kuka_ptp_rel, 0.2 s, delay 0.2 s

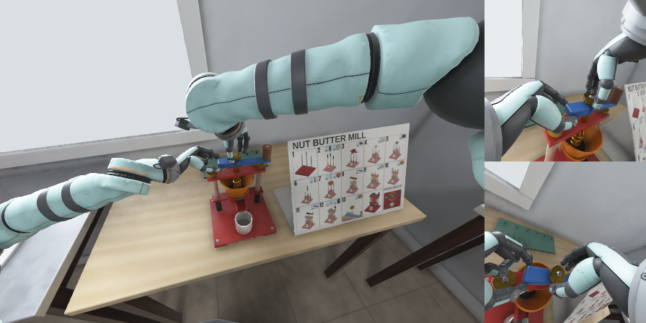R joints 131 24 -95 87 119 -99 136, 493 79 1091, 0 0 -100, 95 -30 0, 39, tips 13 13 105, 18 65 105, 3 64 105. L joints 41 73 -27 136 55 -51 123, 475 130 1065, 22 -83 -52, -98 -19 -10, 11, tips 13 -24 104, 13 -59 105, 5 -38 52. Torso joints 230. Base. Head 8 33. Camera 158 15 1362, 75 11 -66, 13 -99 -2

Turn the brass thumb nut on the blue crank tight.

R: PTP_REL {A1 0.07, A2 0.26, A3 0.00, A4 0.41, A5 -0.02, A6 0.04, A7 0.17}
R: GRIP(36.2)
L: PTP_REL {A1 0.02, A2 -0.05, A3 0.10, A4 0.58, A5 -0.12, A6 -0.65, A7 0.61}
L: GRIP(0.0)
L: SET_thumb({thumb_x 0.5, thumb_y -1.5, thumb_z -0.5})
L: SET_index({index_x 0.3, index_y 1.1, index_z -0.5})
